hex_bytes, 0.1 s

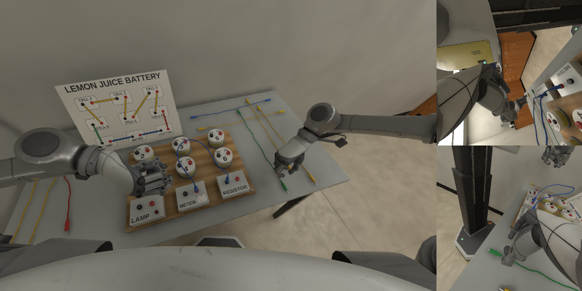R 255 541 259, 9 95 -28, -94 -2 -34, 9, tips 17 33 122, 18 69 124, 7 47 80, -11 43 71. L -131 376 189, 69 50 52, -60 0 80, 11, tips 16 -31 123, 18 -70 123, 7 -47 80, -11 -43 71. Base. Camera 616, 0 81 59, 100 0 0

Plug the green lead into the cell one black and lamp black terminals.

7C87EE8A5800800800E9E800800800800800800800800800800800800800800800800800800E53800800800800800800800800800800800800800800800
